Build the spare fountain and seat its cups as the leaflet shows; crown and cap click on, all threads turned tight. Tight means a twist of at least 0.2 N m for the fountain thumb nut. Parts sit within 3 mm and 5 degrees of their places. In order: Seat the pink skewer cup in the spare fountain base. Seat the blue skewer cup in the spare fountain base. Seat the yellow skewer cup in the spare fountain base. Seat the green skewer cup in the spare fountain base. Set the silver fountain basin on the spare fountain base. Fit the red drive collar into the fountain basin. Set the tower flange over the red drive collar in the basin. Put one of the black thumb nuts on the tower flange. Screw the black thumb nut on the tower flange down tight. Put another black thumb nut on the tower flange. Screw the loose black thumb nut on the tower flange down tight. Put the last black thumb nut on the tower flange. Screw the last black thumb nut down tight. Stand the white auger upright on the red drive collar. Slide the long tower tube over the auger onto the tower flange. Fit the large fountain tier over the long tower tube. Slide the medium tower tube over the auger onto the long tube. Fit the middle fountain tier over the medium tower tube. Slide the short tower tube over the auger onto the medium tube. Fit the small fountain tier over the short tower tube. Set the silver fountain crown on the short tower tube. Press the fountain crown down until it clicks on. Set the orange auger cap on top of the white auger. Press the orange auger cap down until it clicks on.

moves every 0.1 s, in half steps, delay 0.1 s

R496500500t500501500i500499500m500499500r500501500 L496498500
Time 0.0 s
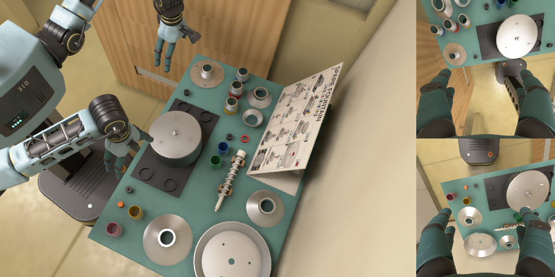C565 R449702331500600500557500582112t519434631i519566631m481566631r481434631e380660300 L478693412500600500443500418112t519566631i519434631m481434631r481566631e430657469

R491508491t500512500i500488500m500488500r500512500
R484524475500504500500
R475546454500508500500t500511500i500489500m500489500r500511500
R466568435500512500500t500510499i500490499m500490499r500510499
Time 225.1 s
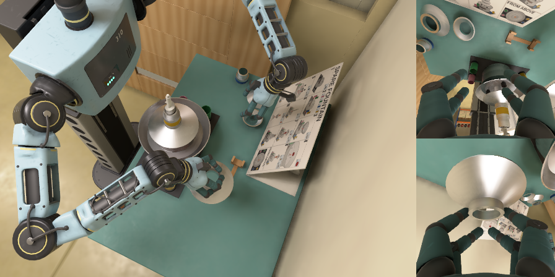C565 R508716320562577516474500597052t519467631i519535631m481512626r481488627e407687275 L536716379466594506482500402060t519538631i519461631m481461631r481538631e520648442

R499434502e504444500 L498436503e499444497
R499440502e503446499 L499442502e500446496
R499444502e502448501 L499446502e500448496
R499444502e502446501 L497444501e500448496
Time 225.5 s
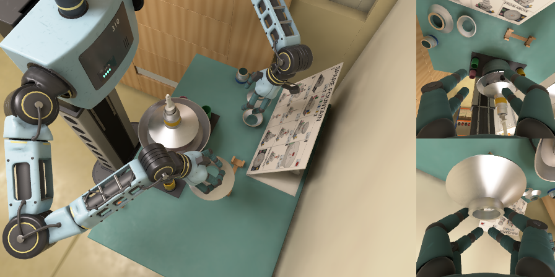C565 R508706320562577516474500597052t519467631i519535631m481512626r481488627e407677275 L536706379466594506482500402060t519538631i519461631m481461631r481538631e520638442

R499442502e502444501 L496442503e499446497
R499442502e502444501 L496442503e499444497
R496442503e502442501 L498444503e500444496
R496448503e500444500 L499450502e501448494
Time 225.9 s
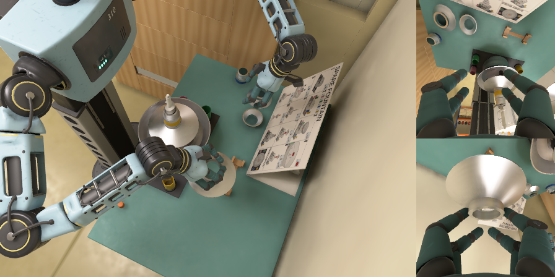C565 R508697320562577516474500597052t519467631i519535631m481512626r481488627e407668275 L536697379466594506482500402060t519538631i519461631m481461631r481538631e520629442

R497462501e499456502 L499464502e501460494
hold
R499492502
hold
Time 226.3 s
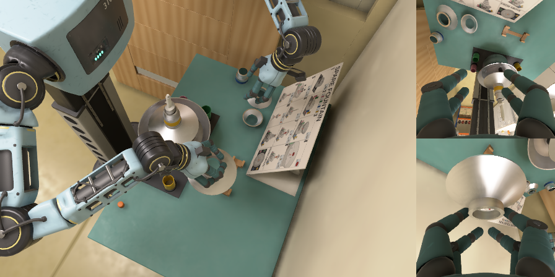C565 R508691320562577516474500597052t519467631i519535631m481512626r481488627e407660276 L536691379466594506482500402060t519538631i519461631m481461631r481538631e520622442

hold
R487482518500492500500 L505508516t500498500i500502500m500502500r500498500
R475466536500482500500 L511520534500502500500t500496500i500506500m500506500r500494500
R466452552500468500500 L521540556502506501500t500499500i500501500m500501500r500499500
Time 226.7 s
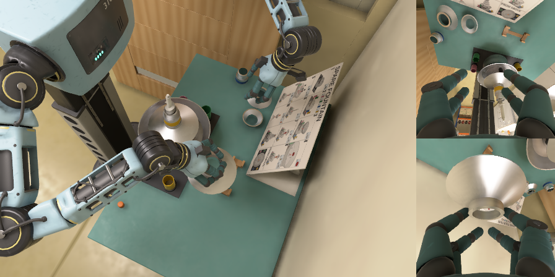C565 R507690321562577518472500596052t519467631i519535631m481512626r481488627e407660276 L537692380466594507482500402059t519537631i519462631m481462631r481537631e520622442

R461446561500458500500 L531554572501510503500i500501500m500501500
R460444563500452500500 L535562581503512504500t500501500
R459446564500448500500 L534566586503514504500r500501500
R460448563500448500500 L531568588503514504500
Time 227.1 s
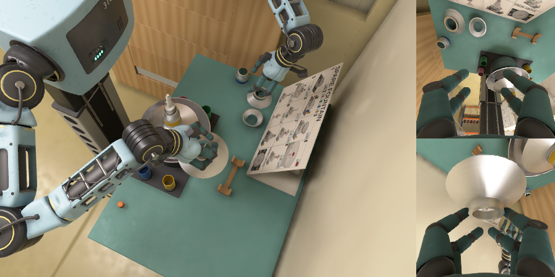C565 R501682330556577531452500588052t519468631i519535631m481512626r481488627e406657275 L541701391464593509477501403056t519536631i519464631m481464631r481536631e521626447

R459450564500446500500 L528568589503516504500
R458452566500446500500 L523568589503516504500
R457454568500446500500 L521568590503516504500
R457456568502446501500 L515570588503516504500e499530522
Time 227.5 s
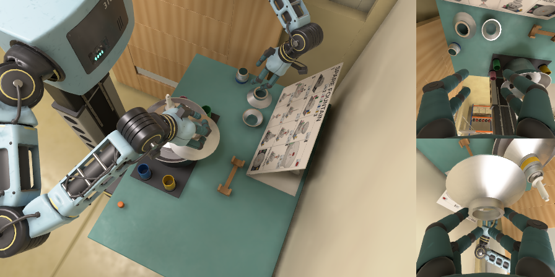C565 R495674341545577546428500570052t519468631i519535631m481512626r481488627e410656274 L546712405463592513469501405056t519536631i519464631m481464631r481536631e521631452

R456460570502446501500 L509570590503516504500e498526520
R455466571502446501500 L502570591503516504500e497534526
R454470573501446498500 L496570589503516504500e493540533
R454480573500446500500 L486570591504516505500e491542536
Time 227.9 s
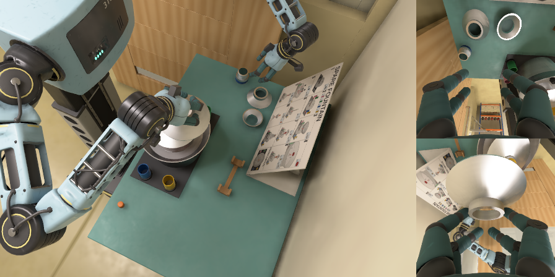C565 R487668352529577557411500545052t519468631i519535631m481512626r481488627e417656276 L548724420462591518460501408056t519536631i519464631m481464631r481536631e521636456

R453486575500448500500 L478568588504514505500
R453498575500448500500 L470568586502514505500
R454510573500448500500 L465568583502514505500
R456536570502448501500 L461572581502516505500e485540535
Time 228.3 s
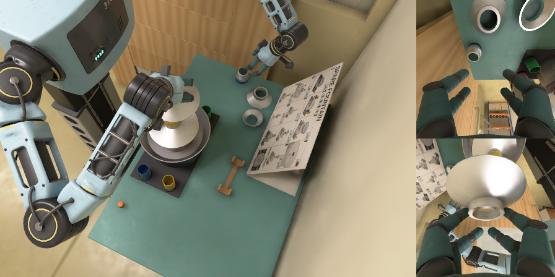C565 R480667365511577563401500517052t519468631i519535631m481512626r481488627e427658279 L545736434460589522453501412056t519536631i519464631m481464631r481536631e519642463

R460564563502452501500 L462574575502516505500
R471598543500466500500 L465582565502514505500
R481620521 L470586557503510504500
R490612506 L478576538
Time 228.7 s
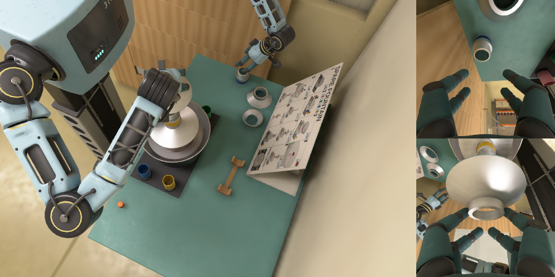C565 R474678375495577564400500492052t519468631i519535631m481512626r481488627e432664285 L539749447459587527445500416056t519536631i519464631m481464631r481536631e517649468

R494588499 L486558520502504501500
R495556497 L493538508
R497532498 L496522503
L497510501
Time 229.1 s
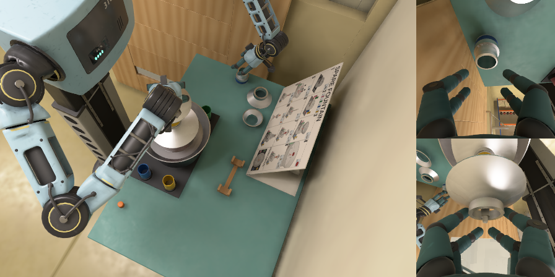C565 R474692375494577564400500491052t519468631i519535631m481512626r481488627e427670286 L537759450459587528444500417056t519536631i519464631m481464631r481536631e516656465

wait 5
R497498498
L497498498
hold
hold
